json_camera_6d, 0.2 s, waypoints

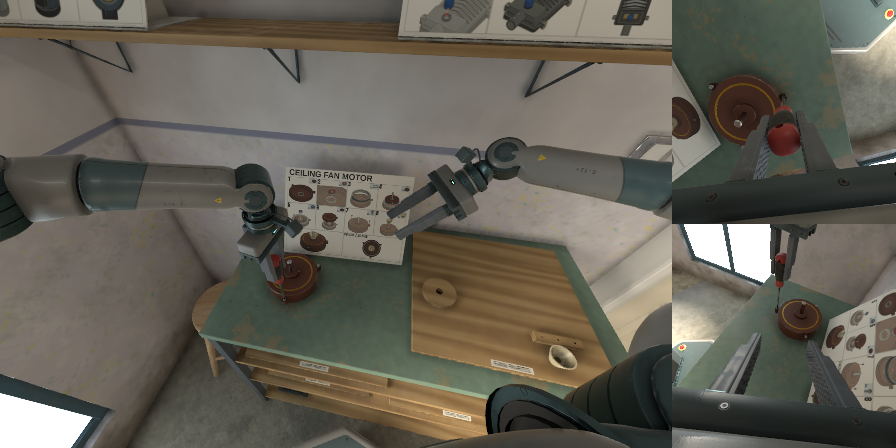R 148 -1 620, -78 51 37, -13 -70 71, 60. L -152 118 647, 0 71 70, -35 66 -67, 33. Base. Camera 1586, 0 -71 -70
{"right": {"position": [0.148, -0.001, 0.620], "rotation": [-0.615, -0.502, -0.608, -0.127, -0.698, 0.705], "gripper": 0.060}, "left": {"position": [-0.152, 0.118, 0.647], "rotation": [0.936, 0.248, -0.248, -0.351, 0.659, -0.666], "gripper": 0.033}, "base": [0.000, 0.000, 0.000]}

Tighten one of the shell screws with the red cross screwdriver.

{"right": {"position": [0.148, -0.001, 0.620], "rotation": [-0.615, -0.502, -0.608, -0.128, -0.697, 0.705], "gripper": 0.060}, "left": {"position": [-0.153, 0.122, 0.650], "rotation": [0.657, 0.532, -0.534, -0.754, 0.461, -0.468], "gripper": 0.023}, "base": [0.000, 0.000, 0.000]}
